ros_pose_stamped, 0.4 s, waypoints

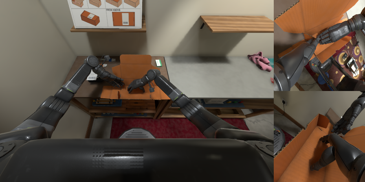R 442 4 775, 2 4 -100, -3 100 4, 96, tips 15 -13 122, 21 105 125, 4 107 126, -12 107 121, -28 104 102. L 405 141 878, -78 -43 -44, -60 34 73, 29, tips 55 -104 75, 26 -143 98, 5 -153 102, -17 -141 102, -40 -123 85. Base. Head 0 58. Camera 63 1 1411, 52 0 -86, 0 -100 0
right_pose: {position: {x: 0.4418, y: 0.0040, z: 0.7748}, orientation: {x: -0.015, y: 1.000, z: 0.018, w: 0.009}}
right_gripper: {position: 0.0960}
right_thumb: {thumb_x: 0.0151, thumb_y: -0.0132, thumb_z: 0.1219}
right_index: {index_x: 0.0214, index_y: 0.1048, index_z: 0.1246}
right_middle: {middle_x: 0.0037, middle_y: 0.1066, middle_z: 0.1256}
right_ring: {ring_x: -0.0124, ring_y: 0.1068, ring_z: 0.1215}
right_little: {little_x: -0.0279, little_y: 0.1043, little_z: 0.1022}
left_pose: {position: {x: 0.4052, y: 0.1409, z: 0.8784}, orientation: {x: 0.563, y: -0.636, z: -0.114, w: 0.515}}
left_gripper: {position: 0.0292}
left_thumb: {thumb_x: 0.0551, thumb_y: -0.1038, thumb_z: 0.0749}
left_index: {index_x: 0.0258, index_y: -0.1427, index_z: 0.0977}
left_middle: {middle_x: 0.0048, middle_y: -0.1533, middle_z: 0.1020}
left_ring: {ring_x: -0.0171, ring_y: -0.1413, ring_z: 0.1020}
left_little: {little_x: -0.0396, little_y: -0.1229, little_z: 0.0851}
base: {forward: 0.0000, left: 0.0000, turn_left: 0.000}
head: {pan: 0.000, tilt: 1.013}

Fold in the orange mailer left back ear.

right_pose: {position: {x: 0.4383, y: -0.0017, z: 0.7555}, orientation: {x: -0.016, y: 1.000, z: -0.002, w: 0.000}}
right_gripper: {position: 0.0889}
right_thumb: {thumb_x: 0.0122, thumb_y: -0.0074, thumb_z: 0.1230}
right_index: {index_x: 0.0215, index_y: 0.1060, index_z: 0.1241}
right_middle: {middle_x: 0.0041, middle_y: 0.0926, middle_z: 0.1287}
right_ring: {ring_x: -0.0124, ring_y: 0.1069, ring_z: 0.1215}
right_little: {little_x: -0.0280, little_y: 0.1047, little_z: 0.1018}
left_pose: {position: {x: 0.4273, y: 0.1173, z: 0.8678}, orientation: {x: 0.560, y: -0.637, z: -0.115, w: 0.517}}
left_gripper: {position: 0.0291}
left_thumb: {thumb_x: 0.0560, thumb_y: -0.1030, thumb_z: 0.0750}
left_index: {index_x: 0.0282, index_y: -0.1429, index_z: 0.0974}
left_middle: {middle_x: 0.0048, middle_y: -0.1533, middle_z: 0.1021}
left_ring: {ring_x: -0.0173, ring_y: -0.1443, ring_z: 0.0979}
left_little: {little_x: -0.0399, little_y: -0.1229, little_z: 0.0846}
